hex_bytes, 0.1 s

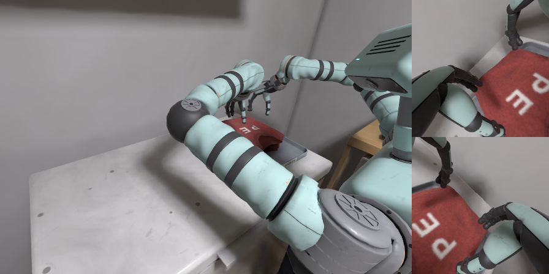R 231 327 771, -5 98 -20, -68 12 72, 69, tips 12 -2 104, 18 80 106, 3 80 105. L 134 327 699, 20 98 -1, 46 -11 -88, 69, tips 12 1 105, 18 -80 105, 3 -80 105. Base. Camera 447, 2 51 86, 100 -5 0

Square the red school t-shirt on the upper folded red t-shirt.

7F77B983E78D7ED7EF2488008008008008008008008008007F48478418797F0813243800800800800800800800800800800800800
